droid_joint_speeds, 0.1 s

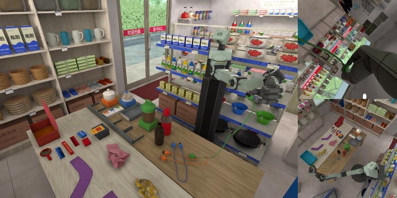R joints -23 90 35 -56 -54 -48, 958 162 682, 56 -83 -3, 83 56 -2, 10, tips 21 36 148, 21 76 150, 8 54 76, -14 52 68. Torso joints 569. Base. Camera 1729 -18 1043, -80 -34 -49, -39 92 -1

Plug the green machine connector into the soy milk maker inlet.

[-0.01, 0.01, -0.02, -0.02, 0.00, 0.02, 1.00, 0.000, 0.000, 0.000, 0.000, 0.000, 0.000, 0.000, 0.000, 0.000, 0.000, 0.000, 0.000, 0.000, 0.000, 0.000, 0.00]
